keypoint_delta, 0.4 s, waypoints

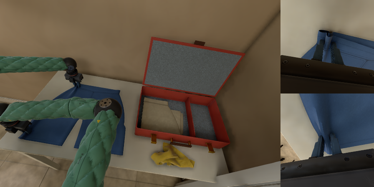R -568 785 306, 1 100 0, 99 -1 -12, 18. L -402 784 689, 0 100 0, 99 0 -12, 19. Base. Camera 799, 9 76 64, 99 -12 0

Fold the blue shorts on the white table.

R501503499510499499486499502 L499502501489501500513501497 B500500500
